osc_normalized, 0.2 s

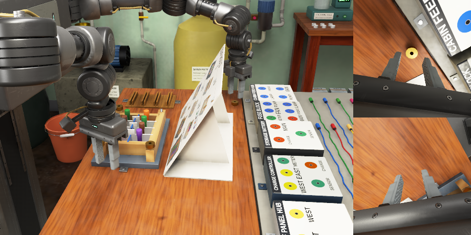R 397 -198 122, 0 0 -100, -94 33 0, 38. L 632 447 52, 0 0 -100, 76 -64 0, 44. Base. Camera 761 -886 624, -24 86 -45, 97 26 -2

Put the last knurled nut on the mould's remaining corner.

[0.000, 0.000, 0.000, 0.000, 0.000, 0.000, 0.31, 0.000, 0.000, -0.090, 0.000, 0.000, 0.000, 0.20, 0.000, 0.000, 0.000]
